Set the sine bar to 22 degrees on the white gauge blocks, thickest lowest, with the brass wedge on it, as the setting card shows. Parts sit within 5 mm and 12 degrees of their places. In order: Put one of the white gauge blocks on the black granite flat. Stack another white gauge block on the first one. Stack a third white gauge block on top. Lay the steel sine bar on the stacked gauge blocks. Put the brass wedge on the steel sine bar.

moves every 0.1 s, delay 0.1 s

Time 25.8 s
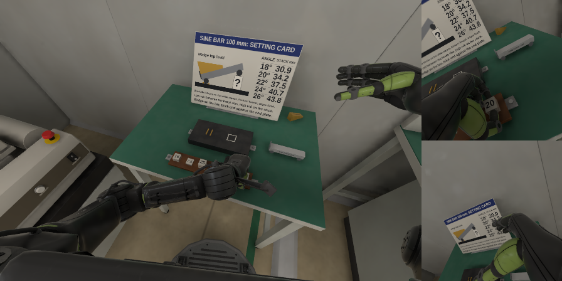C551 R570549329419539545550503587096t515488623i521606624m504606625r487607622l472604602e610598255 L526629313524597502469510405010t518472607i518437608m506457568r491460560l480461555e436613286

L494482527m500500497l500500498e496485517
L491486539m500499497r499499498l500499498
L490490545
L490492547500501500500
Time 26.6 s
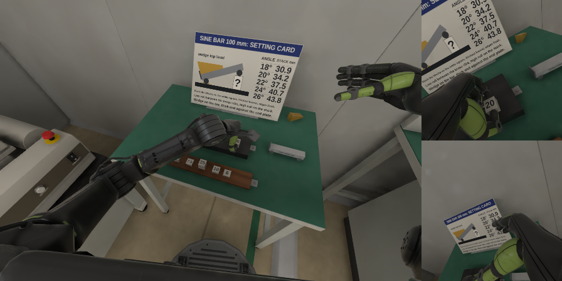C551 R570549329419539545550503587096t515488623i521606624m504606625r487607622l472604602e610598255 L520620344524597501468509406011t518472607i518437608m506455563r490458556l478459551e433602298

L495506517
L497505507
hold
hold
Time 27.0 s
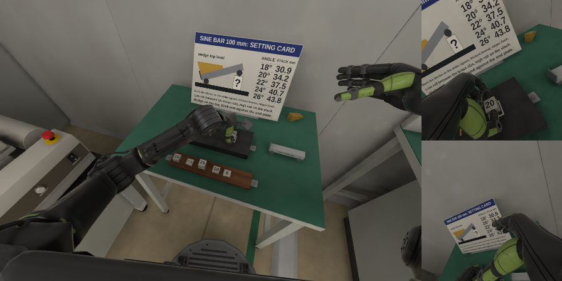C551 R570549329420539545550503587096t515488623i521606624m504606625r487607622l472604602e610599255 L518622353524597501468509406011t518472607i518437608m506455562r490458556l478459551e432600299

hold
L499501499499500500500
L498502499497500500500
L498502500497500500500
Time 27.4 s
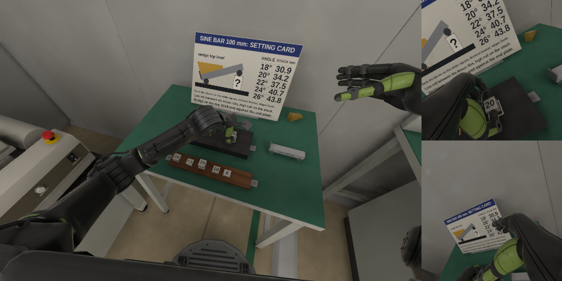C551 R570549329419539545550503587096t515488623i521606624m504606625r487607622l472604602e610599255 L518623353524597500468508405011t518472607i518437608m506455562r490458556l478459551e432600299

L498502500497499500500
L499503500
L499503499499500500500t500496498i500505498
L499502499t500499499i500502499
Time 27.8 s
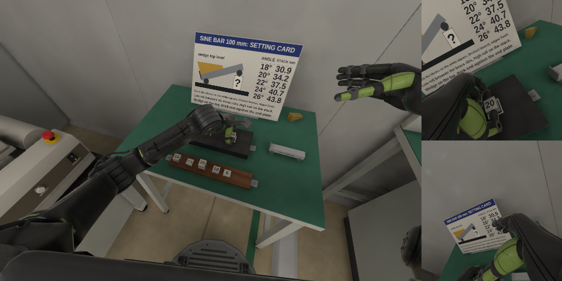C551 R570549329419539545550503587096t515488623i521606624m504606625r487607622l472604602e610599255 L518624353524597497469505405011t518472607i518437608m506455562r490458556l478459551e432600299

L499501499t500501500i500499500
Lt500504500i500497500
Lt500506501i500495500
Lt499508501i499491500m500501505r500500503l500500503
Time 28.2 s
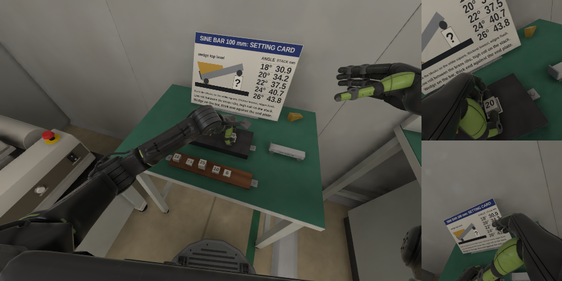C551 R570549329419539545550503587096t515488623i521606624m504606625r487607622l472604602e610599255 L518625353524597497469504405015t518474607i518434608m506455562r490458556l478459551e432601299

Lt499504499i499494500m500502507r500501503l500501503
Lm500502507r500502507l501502506
L499497499t500499499m500500506r500500504l500501504
L498488497500500501500m500500505r500500503l500500503
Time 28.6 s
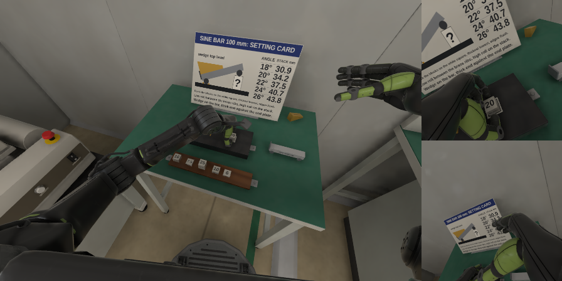C551 R570549329419539545550503587096t515488623i521606624m504606625r487607622l472604602e610599255 L518625353524597497469504405022t517479606i517427608m506457570r490459561l479461556e432601299

L496479494501500503500r500500502l500500502
L492479483503499508500
L487485472504499512500r500500502l500500502
L484493466505499515500r500500502
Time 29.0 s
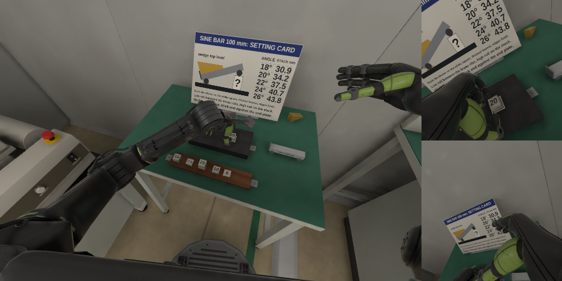C551 R570549329419539545550503587096t515488623i521606624m504606625r487607622l472604602e610599255 L515618348516599499469504405022t517479606i517427608m506457574r490459564l478461558e433598301

L483498465505499517500l501500501
L483501464505500518500r500501501e503495504
L483502464505500517500e505495504
L483503466505499516500
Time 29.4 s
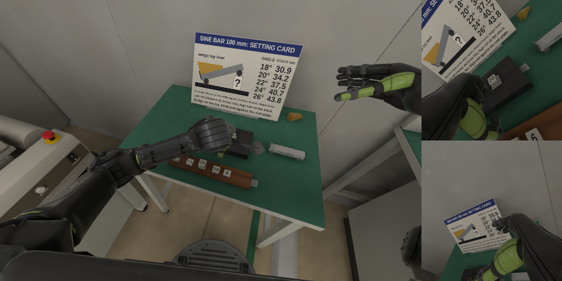C551 R570549329419539545550503587096t515488623i521606624m504606625r487607622l472604602e610599255 L508617334492599507469504405022t517479606i517427608m506457574r490460566l479461560e433597302

L484505468504499515500
L488508475503500513500e507496504
L492511482502500509500e503484512
L495507491501499505500e501484511
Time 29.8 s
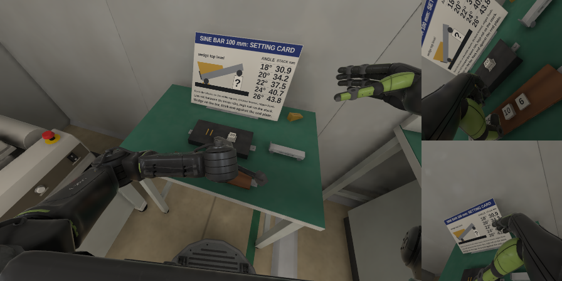C551 R570549329419539545550503587096t515488623i521606624m504606625r487607622l472604602e610599255 L502620322472595513469504405022t517479606i517427608m506457574r490460566l479461560e435596303

L497502497e501492505
hold
hold
L500506499499501500500
